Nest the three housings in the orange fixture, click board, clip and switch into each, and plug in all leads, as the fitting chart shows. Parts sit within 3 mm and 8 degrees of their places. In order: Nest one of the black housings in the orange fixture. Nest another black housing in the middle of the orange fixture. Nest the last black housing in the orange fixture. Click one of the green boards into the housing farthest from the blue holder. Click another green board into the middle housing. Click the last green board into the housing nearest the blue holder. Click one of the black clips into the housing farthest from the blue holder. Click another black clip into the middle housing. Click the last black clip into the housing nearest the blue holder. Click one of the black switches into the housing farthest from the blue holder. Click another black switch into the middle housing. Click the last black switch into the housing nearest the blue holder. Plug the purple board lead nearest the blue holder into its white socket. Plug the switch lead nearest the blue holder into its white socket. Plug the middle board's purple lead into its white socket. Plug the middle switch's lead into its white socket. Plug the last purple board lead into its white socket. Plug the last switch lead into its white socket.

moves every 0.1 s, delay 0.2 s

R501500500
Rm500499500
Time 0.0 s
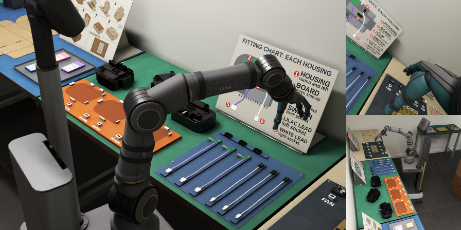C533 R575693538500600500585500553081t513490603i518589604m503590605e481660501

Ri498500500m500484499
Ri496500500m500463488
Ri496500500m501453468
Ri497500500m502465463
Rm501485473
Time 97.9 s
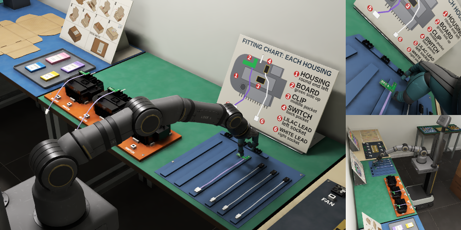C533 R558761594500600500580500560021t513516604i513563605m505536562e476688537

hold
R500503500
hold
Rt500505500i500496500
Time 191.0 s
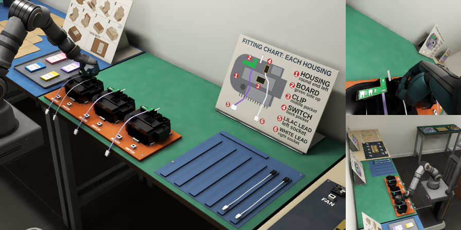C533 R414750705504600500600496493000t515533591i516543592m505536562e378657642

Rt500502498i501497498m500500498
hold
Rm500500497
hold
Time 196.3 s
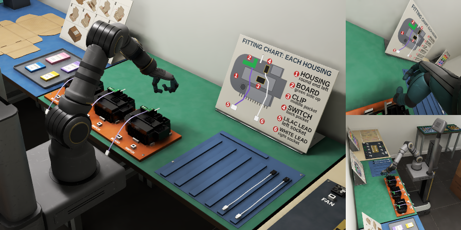C533 R490736648504600500600496497011t514522591i514557592m506536562e449651580

hold
hold
R506501498500502501500
R522504491499506502500
R547510480499514505500e514510503
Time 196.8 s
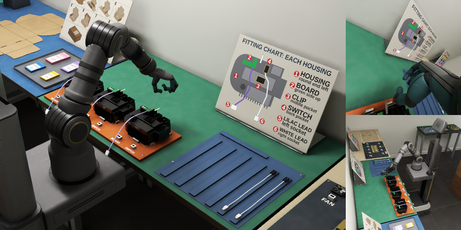C533 R489736648504600500600496497011t514522591i514557592m506536562e449651580

R575516464498522507500e522517505
R598521445499529507500e530524505
R614521425499533506500e537530502
R619517407500534503500e540535498
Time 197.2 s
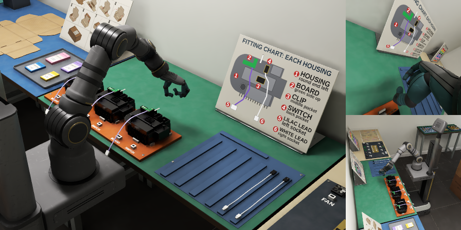C533 R503739642499600498598501482011t514522591i514557592m506536562e453654581

R616510396500531499500e539538494
R605501392500526495500e536538490
R590493399498519492500e532537488
R572487413497513491500e525533486
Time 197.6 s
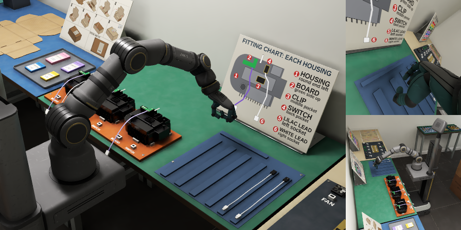C533 R539746617492600499585506448011t514522591i514557592m506536562e467666580

R553486433496507491500e519527488
R535488454497503493500e512518491
R519492475498501495500e506510497
R508496489e503504500
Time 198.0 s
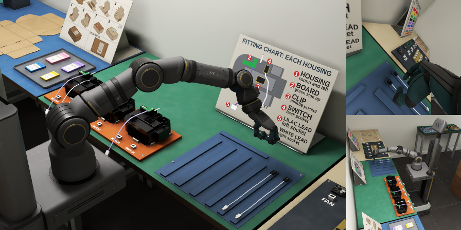C533 R572743580501600497571497429011t514522591i514557592m506536562e478679576

Re501501501
hold
hold
hold
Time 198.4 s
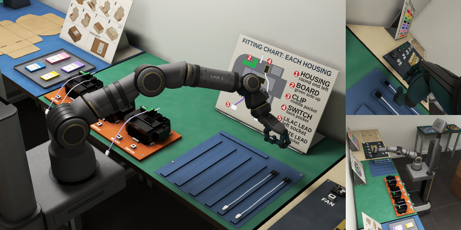C533 R577741573505600496570493429011t514522591i514557592m506536562e479681575

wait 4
R499508500
R497519499
R496536498
R495546497
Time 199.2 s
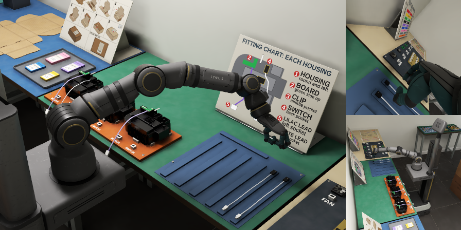C533 R577741573505600495570493429011t514522591i514557592m506536562e479681575

R495544497
R496533498
R497518499500500500500
hold
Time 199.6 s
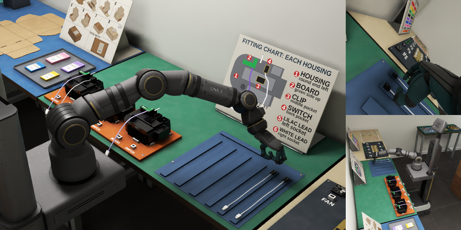C533 R575757572505600495570493429011t514522591i514557592m506536562e480686576

hold
hold
R503505501500501500500
R505511502
R505516502
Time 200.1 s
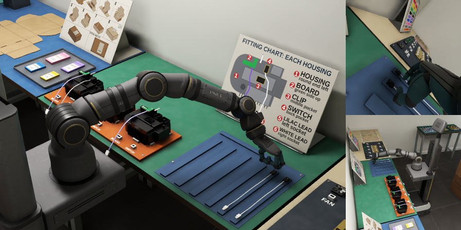C533 R574761572505600495570493429011t514522591i514557592m506536562e480687577

R504515502500501500500
R502513501
R501511500
R501507500
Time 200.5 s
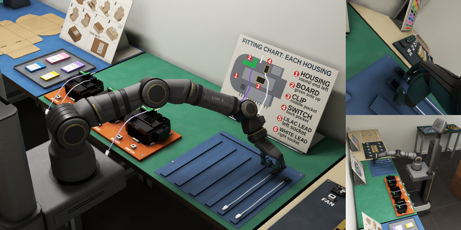C533 R576764573505600495569493428011t514522591i514557592m506536562e481693576

hold
hold
hold
Rt500503500i500497500
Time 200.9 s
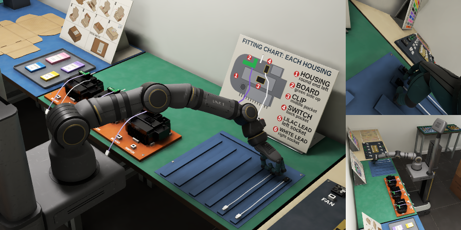C533 R576768573505600495569493428011t514522591i514557592m506536562e482697576

Rt501505500i501495500
Ri501494500
Rt500503500i501494500
Ri501494500
Ri501494500
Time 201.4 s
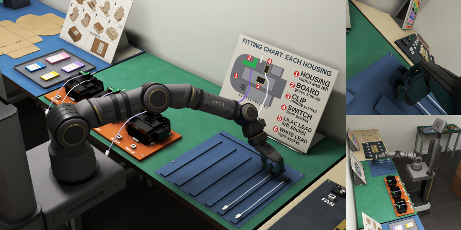C533 R576768573505600495569493428004t515527591i515552592m506536562e482697576

Rt500497499i500499499
Rt500501498i500498497m500500499
Rt500503498i500497497m500500498
Rt501504498i501496498m500500497
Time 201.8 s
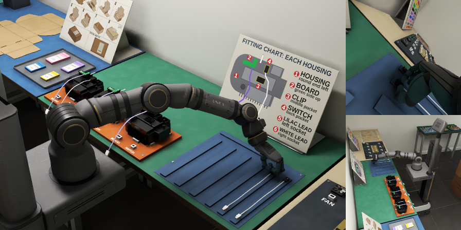C533 R576768573505600495569493428003t515526590i516547592m506536562e482696576

Rt501505498i501495498m500500497
Ri501494498m500500497
Rt500506498i501493497m500500497
Rt500507497
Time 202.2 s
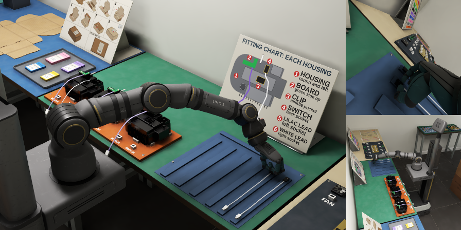C533 R576768573505600495569493428003t515526590i516547591m506536559e482697576

Rt500508497i501492496m500500497
R499495500
R499488500
R497474498m500501498
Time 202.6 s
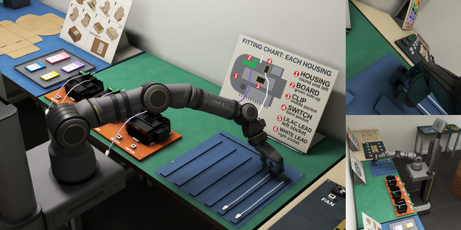C533 R576768573505600495569493428003t515526590i515547592m506536556e482696576

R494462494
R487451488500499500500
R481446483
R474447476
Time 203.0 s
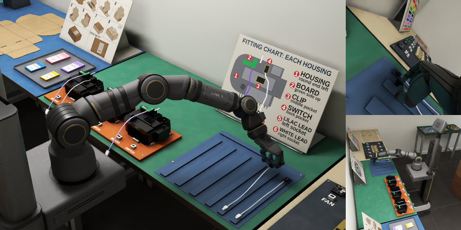C533 R575758572505600495569493428003t514526591i515547592m506537554e481689577

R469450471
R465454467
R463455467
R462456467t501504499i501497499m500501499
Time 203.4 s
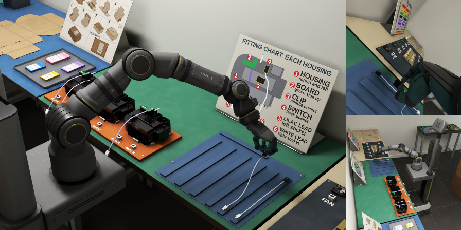C533 R566740563506600495570493429000t515530589i516542590m506537553e472669576

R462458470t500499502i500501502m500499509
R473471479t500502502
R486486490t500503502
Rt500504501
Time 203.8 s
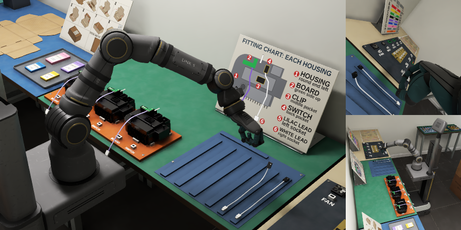C533 R552724552506600495570493429000t515532590i517542590m506536558e458652570

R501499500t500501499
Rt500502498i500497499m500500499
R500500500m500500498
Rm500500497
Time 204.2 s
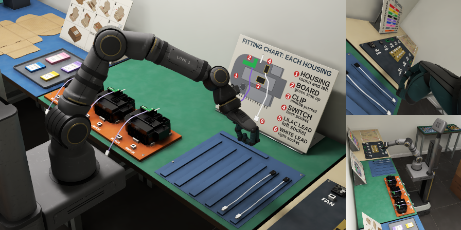C533 R550723551505600495569493428000t514533591i516543592m506536562e455649568

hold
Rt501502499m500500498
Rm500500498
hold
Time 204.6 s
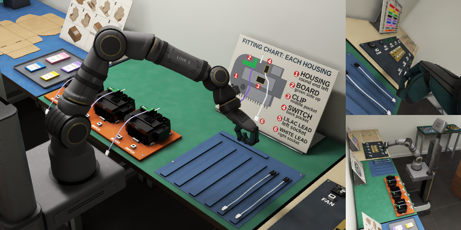C533 R550723551505600495569493428000t514533590i516542591m506536559e455649568

R502501502i500499499
R507505506t500498500i499504500m500500501
R514512512t500492500i499511500m499501503
R524522521500501500500t500489500i499514500
R531529527500502500500i499510500m500500502
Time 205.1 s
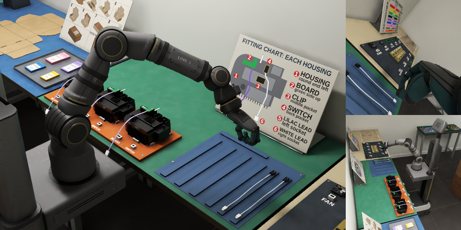C533 R551724552505600495569493428000t514532590i516544591m506536558e455649569

R535535531500502500500i499505500m500500502
R534538530500502500500
R530543527500502499500
R525547523m500500501
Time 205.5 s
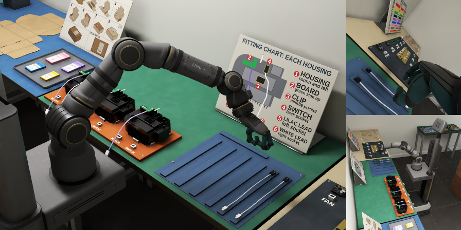C533 R561732560504600495568493427011t514523590i515556591m505537561e465660574

R520551518500501499500
R516549514501501499500
R511540510
R507527506500501500500
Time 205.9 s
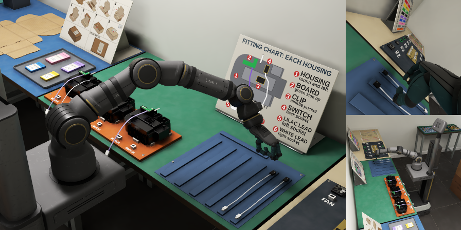C533 R571751569504600494566493425012t515522590i514557591m505537562e476677578

R504513503
hold
hold
hold
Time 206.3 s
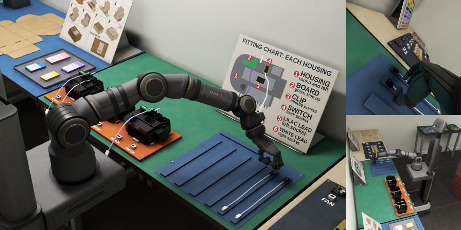C533 R574761572504600494565493425012t514522590i514557591m505537562e480689578

R502505500501501499500
R505511501
R506516502
R506516502500501500500
R503514501
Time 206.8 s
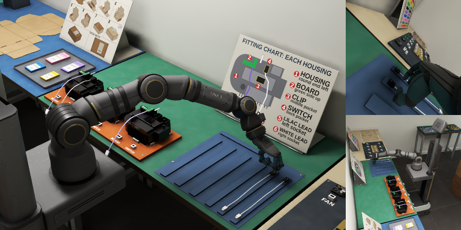C533 R574762572505600495565493424012t514522590i514557591m505537562e480691577

R502511501
R501507500
hold
hold
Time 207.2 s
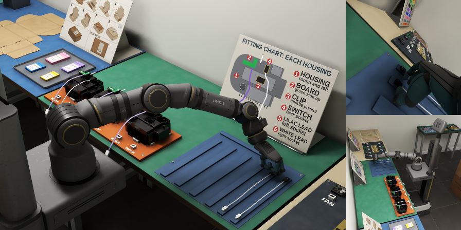C533 R576767572504600495564493423012t514522590i514557591m505537562e482698576

hold
Rt500505500i500495500
hold
Ri501495500
Ri501495500
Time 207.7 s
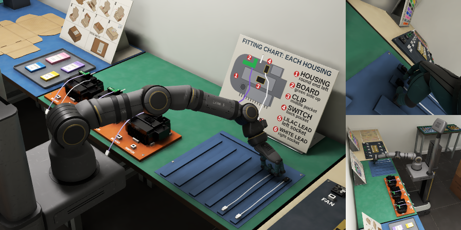C533 R576768572505600495564493423011t515523590i514556592m505537562e482699576

Rt500501500i501495500
Rt500502500i500495500
Rt500499500i500499500
Rt500501499i500498499m500500499
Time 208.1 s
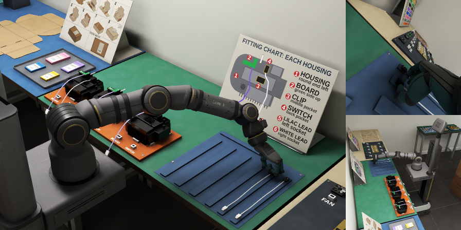C533 R576768572505600495564493423004t515527590i516549592m505537562e482699576

Rt501502498i501497498m500500497
Rt501504498i501495498
Rm500500497
Rt500505499m500500497
Rt500506498i501494497
